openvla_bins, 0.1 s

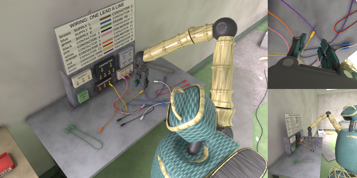R 50 -28 1566, 2 68 74, 84 38 -37, 49. Base. Camera 1193, 0 -70 -72

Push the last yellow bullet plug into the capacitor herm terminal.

126 132 130 128 134 134 110 128 128 128
